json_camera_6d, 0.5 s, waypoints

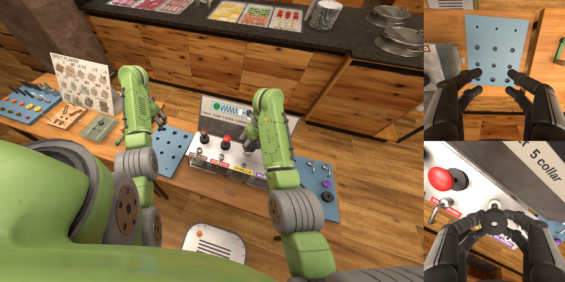R 174 18 705, 0 55 84, 95 -27 17, 28, tips 19 -22 146, 18 22 146, -18 22 146, -18 -22 146. L -268 -78 763, 0 54 84, -95 -27 17, 44, tips 18 30 146, 18 -30 147, -18 -30 147, -18 30 147. Base. Camera 826, 0 -55 -84
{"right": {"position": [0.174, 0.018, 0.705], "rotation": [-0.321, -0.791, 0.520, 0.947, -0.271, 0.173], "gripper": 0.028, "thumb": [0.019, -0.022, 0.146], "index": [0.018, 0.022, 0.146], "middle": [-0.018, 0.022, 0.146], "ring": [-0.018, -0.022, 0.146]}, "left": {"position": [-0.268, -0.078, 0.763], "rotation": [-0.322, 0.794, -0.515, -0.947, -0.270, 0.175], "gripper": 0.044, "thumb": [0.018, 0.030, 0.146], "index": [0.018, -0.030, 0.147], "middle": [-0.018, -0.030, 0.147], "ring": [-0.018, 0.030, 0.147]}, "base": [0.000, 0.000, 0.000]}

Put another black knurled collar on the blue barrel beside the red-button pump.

{"right": {"position": [0.171, 0.023, 0.728], "rotation": [-0.321, -0.794, 0.517, 0.947, -0.270, 0.173], "gripper": 0.013, "thumb": [0.018, -0.008, 0.141], "index": [0.018, 0.002, 0.138], "middle": [-0.018, 0.001, 0.138], "ring": [-0.018, 0.000, 0.138]}, "left": {"position": [-0.268, -0.078, 0.763], "rotation": [-0.322, 0.794, -0.515, -0.947, -0.270, 0.175], "gripper": 0.044, "thumb": [0.018, 0.030, 0.146], "index": [0.018, -0.030, 0.147], "middle": [-0.018, -0.030, 0.147], "ring": [-0.018, 0.030, 0.146]}, "base": [0.000, 0.000, 0.000]}
